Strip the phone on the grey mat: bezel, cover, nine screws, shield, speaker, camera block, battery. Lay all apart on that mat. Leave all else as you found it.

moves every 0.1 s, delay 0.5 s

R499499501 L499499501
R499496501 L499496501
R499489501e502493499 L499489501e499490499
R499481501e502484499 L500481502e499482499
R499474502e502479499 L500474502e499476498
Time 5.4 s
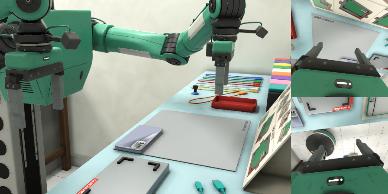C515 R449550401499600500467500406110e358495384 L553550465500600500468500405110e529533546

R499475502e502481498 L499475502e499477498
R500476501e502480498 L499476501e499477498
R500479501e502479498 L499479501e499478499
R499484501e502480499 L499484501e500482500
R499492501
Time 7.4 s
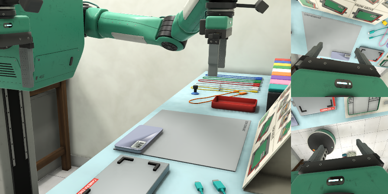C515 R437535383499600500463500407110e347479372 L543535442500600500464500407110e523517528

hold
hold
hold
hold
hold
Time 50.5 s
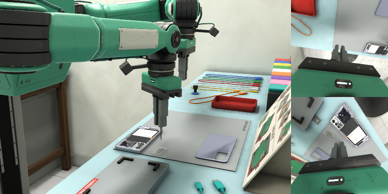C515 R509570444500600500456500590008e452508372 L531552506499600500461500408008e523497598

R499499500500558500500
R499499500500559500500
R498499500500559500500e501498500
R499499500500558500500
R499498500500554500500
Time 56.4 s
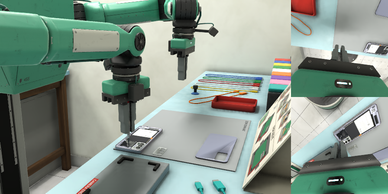C515 R489571434501600500566500575008e435507360 L530553506500600500461500408008e524496597

R500509499499439500500e502499501
R500507499499439500500
R500506499500438500500
R500506500500438500500
R500505500500439500500e502501502
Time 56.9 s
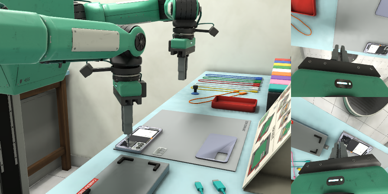C515 R489571434500600500464500593008e435506359 L531552506500600500461500408008e524497597

R501505500500439500500e502500501
R500506501500438500500e501501501
R500506501500438500500e502500501
R500505501500439500500
R500506501500439501500
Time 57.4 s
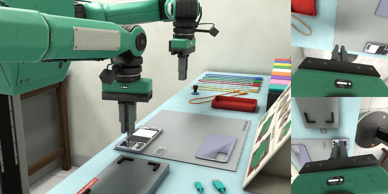C515 R489571433500600499401500512008e435505359 L531552506500600500461500408008e524497598

R499506501500439500500
R499506501500438500500
R499506501500438500500e502500502
R499506501499439500500
R498506501499443500500
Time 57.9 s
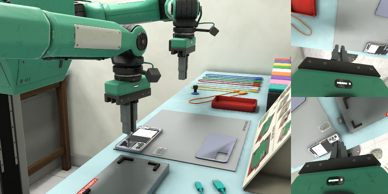C515 R490571433500600500443500418008e435503360 L531552506500600500461500408008e524496598

R498506501500463500500
R499506500500485500500
hold
hold
R499500500
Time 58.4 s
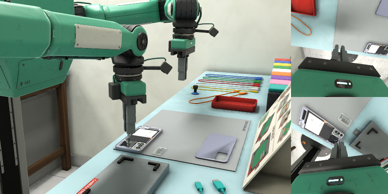C515 R490571434501600500546500411008e436503360 L531552506500600500461500408008e523498598

R499495500500503500500
R500494500500524500500
R500495500500546500500
R499497500500558500500e501498501
R499498499501560500500
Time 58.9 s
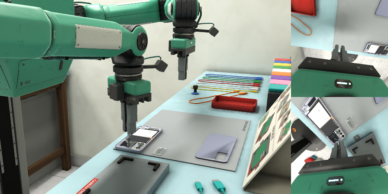C515 R490571434500600500565500424008e436504360 L531552506500600500461500408008e523497598

R499498499501560500500
R498498499500560500500e501499501
R498499499500561500500
R498499500500561500500
R498499500500561500500e501499501
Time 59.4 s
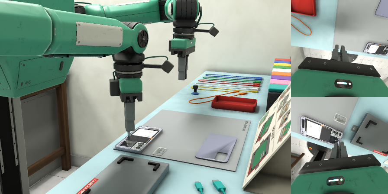C515 R490569434500600500506500400008e436503360 L531552506499600500461500408008e523497598

R498499500500560499500
R497499500500560499500
R497499500501561500500e500498501
R498499501501561500500
R498499501500561500500
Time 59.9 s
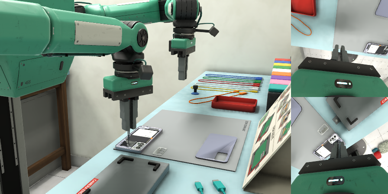C515 R490568434500600500414499449008e435502360 L531552506500600500461500408008e523497598

R498499501500560500500
R498499501500560500500
R499500501500561500500e502499501
R499500502500561500500
R499499502500561500500
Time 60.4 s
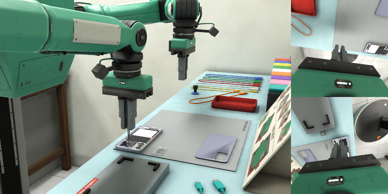C515 R489568434500600500415500552008e435501360 L531552506499600500461500408008e523498598

R499499502500560500500e501498500
R500499501500560500500
R500499501500561500500
R500500501500561500500e501499500
R500500501500561500500
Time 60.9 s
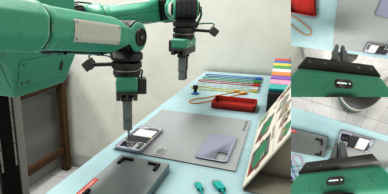C515 R489568434500600500506500600008e435501360 L531552506500600500461500408008e523497598

R500499501500561500500
R500499501500557500500e501500500
R500499500500536500500
R500499500500514500500
hold
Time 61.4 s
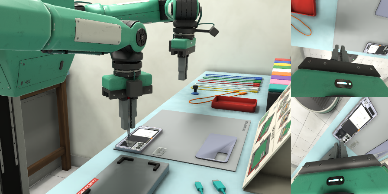C515 R489568435500600500591500541008e436500360 L531552506499600500461500408008e523497598

hold
hold
hold
hold
R499502499
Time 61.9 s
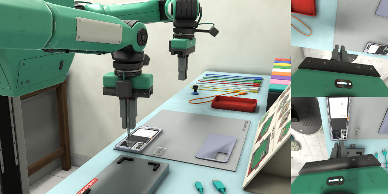C515 R490568435500600500597500477008e436500361 L531552506499600500461500408008e523497598

R499505499
R499506499
R499505499
R499505500
R498506500500497500500
R498506500500477500500
R498506499500454500500e499502499
R497506499500441500500e500500501
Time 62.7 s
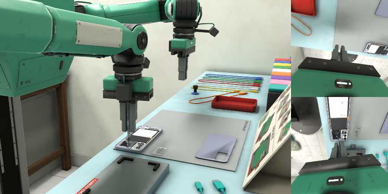C515 R490570434500600500597500477008e436501360 L531552506499600500461500408008e523497598

R497506499500439500500
R498506499500439500500
R498506499500439500500
R498506499500438500500e500503499
R498506499499438500500e501501500
